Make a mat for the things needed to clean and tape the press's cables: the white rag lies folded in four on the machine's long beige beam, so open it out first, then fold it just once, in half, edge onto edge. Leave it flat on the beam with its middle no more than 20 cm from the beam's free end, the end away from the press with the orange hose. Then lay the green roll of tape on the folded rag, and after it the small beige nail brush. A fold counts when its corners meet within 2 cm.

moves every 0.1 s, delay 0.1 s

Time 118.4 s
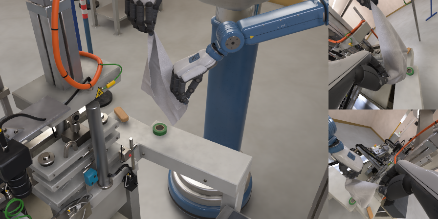C538 R488648562499600497464497407000t523563674i530579678m506570677r482571673l461573655e422608673 L520700532496600500600504507000t521437674i529420678m506424677r482428673l461425655e658611549

hold
hold
hold
hold
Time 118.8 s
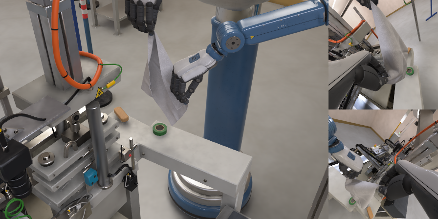C538 R488648561499600497464497407000t523563674i530579678m506570677r482571673l461573655e422608673 L520700532496600500600504507000t521437674i529420678m506424677r482428673l461425655e659611549

hold
hold
hold
hold
hold
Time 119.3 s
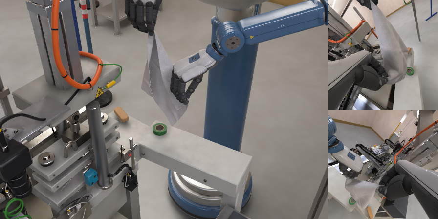C538 R488648562499600497464497407000t523563674i530579678m506570677r482571673l461573655e422608673 L520700532496600500600504507000t521437674i529420678m506424677r482428673l461425655e659611549

Lt504474488
hold
hold
hold
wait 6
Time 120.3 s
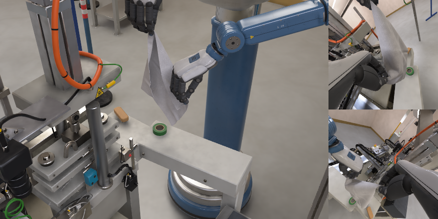C538 R488648561499600497464497407000t523563674i530579678m506570677r482571673l461573655e422608673 L520700532496600500600504507000t522437674i529420678m506424677r482428673l461425655e659611549

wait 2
L492510507
L484523511
L479530514
L479527512e472511493
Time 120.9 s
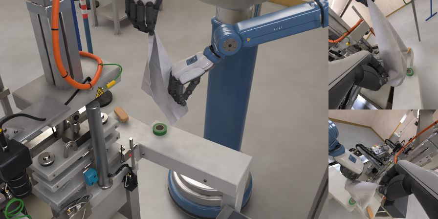C538 R489648562498600497464497407000t523563674i530579678m506570677r482571673l461573655e422608673 L517704534496600500600504507000t522437674i529420678m506424677r482428673l461425655e655613548

L487517508499500500500t502485493i499512495m500502498r500495500l500495500e478507495
L495505505t501505500i500499498m500492500r500490500l501491500
Lt500520503i500490500m500486501r500483501l500483500
L502498503t500523503i500488500m500486501r500486500l500487500
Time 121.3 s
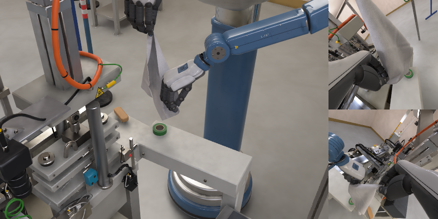C538 R488649561499600497464497407000t523563674i530579678m506570677r482571673l461573655e422608673 L511712536497600500600503507000t521437674i530420678m505422677r482423672l461421655e648615546

Lt499519502r500490500l500490500
Lt500506500i500496500m500497500
hold
L498499502i500501500
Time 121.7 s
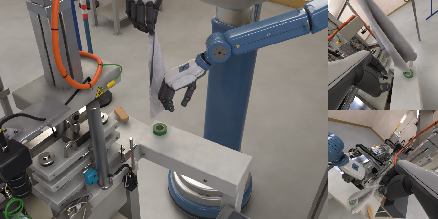C538 R489648562498600497464496407000t523563674i530579678m506570677r482571673l461573655e422608673 L512712537496600500600504507030t521460676i530408678m505408678r482408673l461406655e649615546

hold
L501498502
L510497501
L517497500
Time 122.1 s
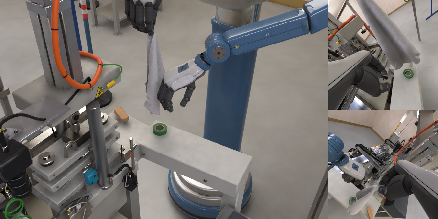C538 R488648561499600497464497407000t523563674i530579678m506570677r482571673l461573655e422608673 L512712536496600500600504507028t522459676i530409678m505408678r482408673l461406655e649615546

L514497501
L506498502
hold
hold
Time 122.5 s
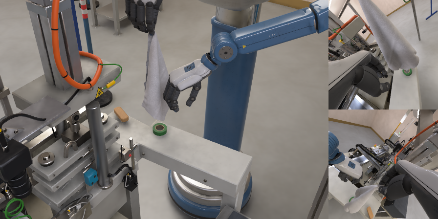C538 R489648562498600497464497407000t523563674i530579678m506570677r482571673l461573655e422608673 L517711536496600500600504507028t522459676i530409678m505408678r482408673l461406655e654615547

hold
hold
hold
L500499502
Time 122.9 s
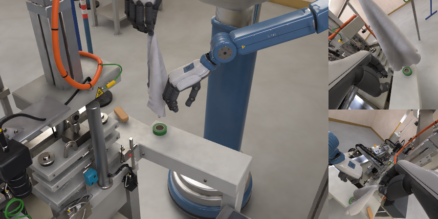C538 R488648561499600497464497407000t523563674i530579678m506570677r482571673l461573655e422608673 L516712536496600500600504507028t522459676i530409678m505408678r482408673l461406655e653615547

hold
hold
hold
hold
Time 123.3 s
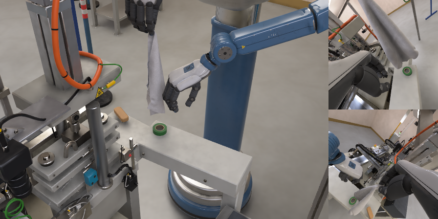C538 R489648561499600497464497407000t523563674i530579678m506570677r482571673l461573655e422608673 L516712536496600500600504507028t522459676i530409678m505408678r482408673l461406655e653615547

hold
Le495507499
Le498515500
Le500522501
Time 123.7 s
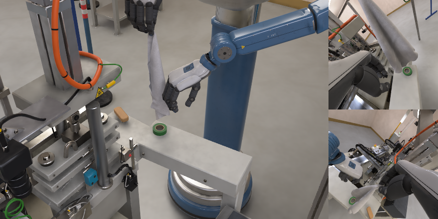C538 R488648561499600497464497407000t523563674i530579678m506570677r482571673l461573655e422608673 L516712536496600500600504507028t522459676i530409678m505408678r482408673l461406655e653616547

Le501526502
Le499525502
Le500525503
Le499524503
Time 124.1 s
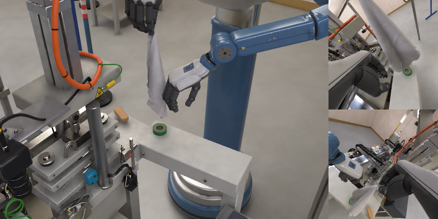C538 R488648561499600497464497407000t523563674i530579678m506570677r482571673l461573655e422608673 L516712536497600500600504507028t522459676i530409678m505408678r482408673l461406655e656625549

Le498523503
Le496524503
Le497525504
Le496524504
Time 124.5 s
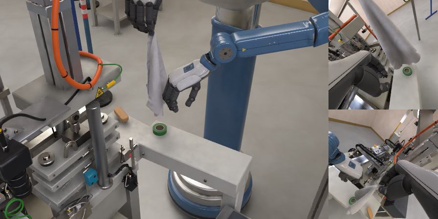C538 R488648562499600497464497407000t523563674i530579678m506570677r482571673l461573655e422608673 L516712536496600500600504507028t522459676i530409678m505408678r482408673l461406655e657634550

Le496525505
L500499503e495525505
Le494524505
Le493526506
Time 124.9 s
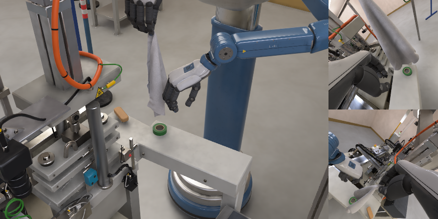C538 R488648561499600497464497407000t523563674i530579678m506570677r482571673l461573655e422608673 L516712536496600500600504507028t522459676i530409678m505408678r482408673l461406655e658644553

Le492525506
Le491526507
Le492527508
L499499503e490527508
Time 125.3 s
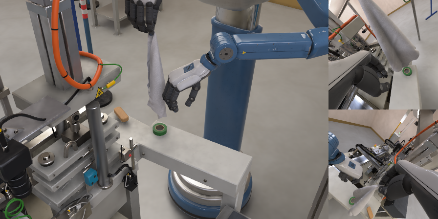C538 R488648562499600497464497407000t523563674i530579678m506570677r482571673l461573655e422608673 L516711535496600500600504507028t522459676i530409678m505408678r482408673l461406655e657654556

Le489526508
Le487527509
Le486528510
Le485528511
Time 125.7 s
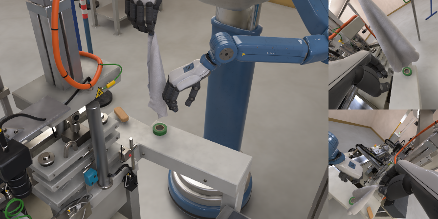C538 R488648561499600497464497407000t523563674i530579678m506570677r482571673l461573655e422608673 L516711536496600500600504507028t522459676i530409678m505408678r482408673l461406655e656664560

L499499503e484528511
Le482528512
Le481527513
Le479526513
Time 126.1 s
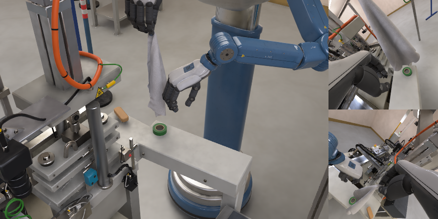C538 R488648562499600497464497407000t523563674i530579678m506570677r482571673l461573655e422609673 L516711536496600500600504507028t522459676i530409678m505408678r482408673l461406655e652676566

Le478527514
Le478527514
hold
L499498502
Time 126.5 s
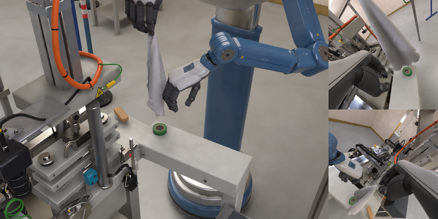C538 R488648562499600497464497407000t523563674i530579678m506570677r482571673l461573655e422609673 L516712536495600500600505507028t522459676i530409678m505408678r482408673l461406655e647686572

hold
hold
hold
hold
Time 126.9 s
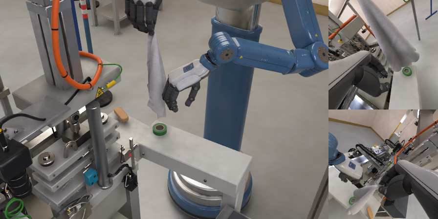C538 R488648561499600497464497407000t523563674i530579678m506570677r482571673l461573655e422608673 L516712536496600500600504507028t522459676i530409678m505408678r482408673l461406655e646687572

hold
hold
hold
hold
hold
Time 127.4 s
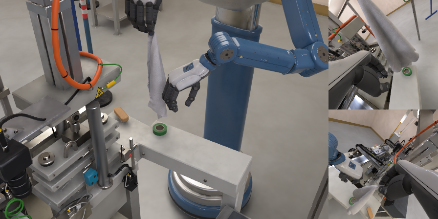C538 R488648562499600497464497407000t523563674i530579678m506570677r482571673l461573655e422608673 L516712536496600500600504507028t522459676i530409678m505408678r482408673l461406655e646687572

hold
hold
hold
hold
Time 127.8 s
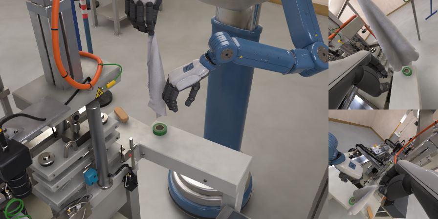C538 R488648561499600497464497407000t523563674i530579678m506570677r482571673l461573655e422608673 L516712536496600500600504507028t522459676i530409678m505408678r482408673l461406655e646687572

hold
hold
hold
hold
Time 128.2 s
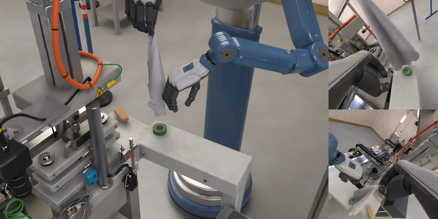C538 R488648561499600497464497407000t523563674i530579678m506570677r482571673l461573655e422608673 L516712536496600500600504507028t522459676i530409678m505408678r482408673l461406655e646687572

hold
hold
hold
hold
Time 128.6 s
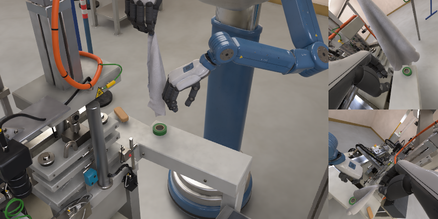C538 R488648561499600497464497407000t523563674i530579678m506570677r482571673l461573655e422608673 L516712536496600500600504507028t522459676i530409678m505408678r482408673l461406655e646687572

hold
hold
hold
hold
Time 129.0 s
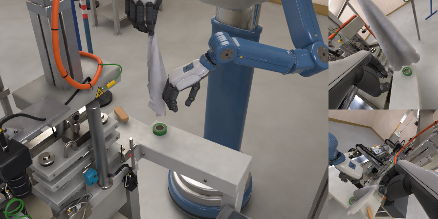C538 R488648561499600497464497407000t523563674i530579678m506570677r482571673l461573655e422608673 L516712536496600500600504507028t522459676i530409678m505408678r482408673l461406655e646687572

hold
hold
hold
hold
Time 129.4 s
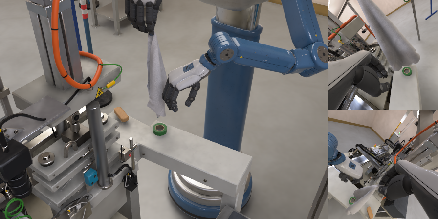C538 R488648561499600497464497407000t523563674i530579678m506570677r482571673l461573655e422608673 L516712536496600500600504507028t522459676i530409678m505408678r482408673l461406655e646687572

hold
hold
hold
hold
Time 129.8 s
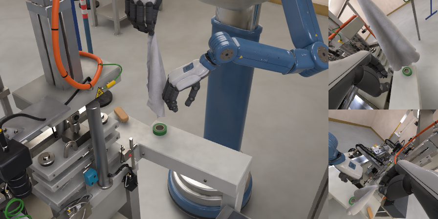C538 R488648561499600497464497407000t523563674i530579678m506570677r482571673l461573655e422608673 L516712536496600500600504507028t522459676i530409678m505408678r482408673l461406655e646687572

hold
hold
hold
hold
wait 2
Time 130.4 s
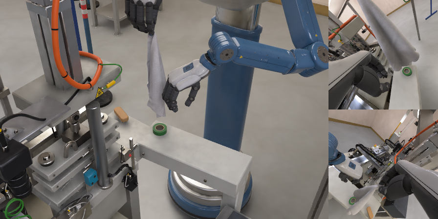C538 R488648561499600497464497407000t523563674i530579678m506570677r482571673l461573655e422608673 L516712536496600500600504507028t522459676i530409678m505408678r482408673l461406655e646687572

hold
hold
hold
hold
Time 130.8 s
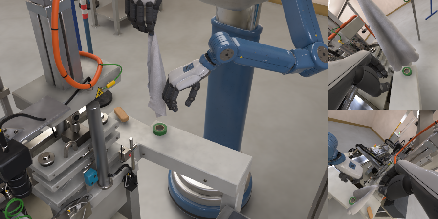C538 R488648561499600497464497407000t523563674i530579678m506570677r482571673l461573655e422608673 L516712536496600500600504507028t522459676i530409678m505408678r482408673l461406655e646687572

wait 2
R499499502500504500500 L503499500506497503500
R499498502500509500500 L506500498511493507500
R500498501500512500500e508494489 L509502496513491509500
R501498500500514500500 L509502497513491509500
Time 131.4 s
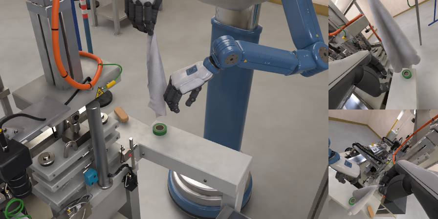C538 R488648561499600497456497410000t523563674i530579678m506570677r482571673l461573655e423608671 L517712535490599509599509514028t522459676i530409678m505408678r482408673l461406655e648688574

R500498501500515501500 L509502497514491509500
R499497501500515501500 L508502497514491509500
R498497501500516501500 L507503499513491509500
R498498501500517501500i498481492 L506504501513491509500
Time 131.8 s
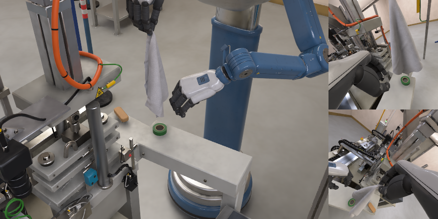C538 R488648561499600497438497422000t523563674i530579678m506570677r482571673l461573655e426606667 L520713534474593527594518529028t522459676i530409678m505408678r482408673l461406655e654693579

R499498501500517501500r500499500e515487483 L505505502513491509500
R499498501501518501500e516476484 L503506503513491509500
R499497501501519501500e518467485 L502506505513491509500
R499497500500519501500e520464486 L502507506514491508500
